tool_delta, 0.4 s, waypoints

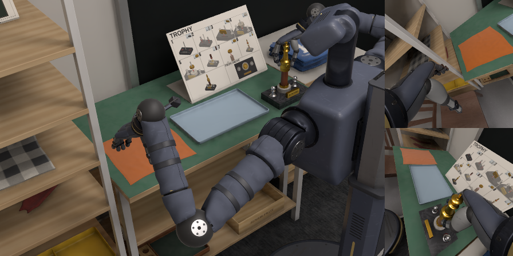R 306 982 1752, -7 94 -32, -98 0 20, 32, tips 14 22 124, 25 69 126, 6 70 125, -10 42 56, -22 42 51. L -214 909 1139, 0 100 0, 71 0 -70, 96, tips 15 12 123, 21 -106 124, 4 -106 125, -13 -107 122, -28 -104 102. Base. Camera 1918, -4 59 81, 100 6 0

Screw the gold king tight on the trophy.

R501498500473499574486t504535487i497481494m499485494r500499500l501499501 L500501500 B500500500
